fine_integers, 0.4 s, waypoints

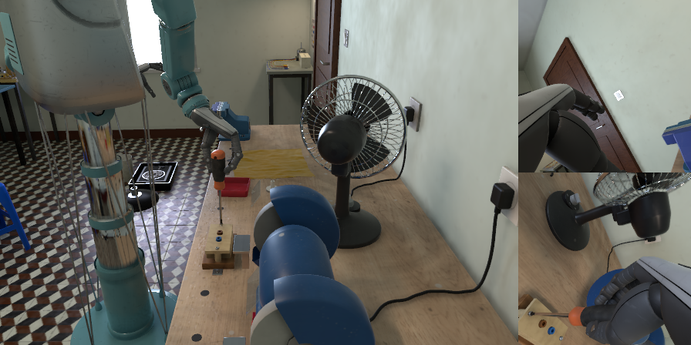R 117 -543 197, -34 -33 -88, 69 -72 0, 22, tips 14 28 124, 21 64 125, 4 67 125. L 365 306 223, 71 -22 -67, -70 -10 -71, 96, tips 15 12 123, 21 -106 124, 4 -106 125. Base. Camera -335 -1312 577, 54 74 -41, 80 -60 -2
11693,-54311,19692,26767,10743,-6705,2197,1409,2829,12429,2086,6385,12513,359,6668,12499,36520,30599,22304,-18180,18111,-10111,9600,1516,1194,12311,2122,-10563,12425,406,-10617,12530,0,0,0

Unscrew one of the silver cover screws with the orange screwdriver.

11601,-54096,19489,26088,12026,-6542,711,1693,4849,11782,1983,5044,12088,401,6064,12293,36520,30543,22338,-18179,18115,-10099,9600,1513,1192,12311,2123,-10561,12426,406,-10614,12531,-8,-22,1
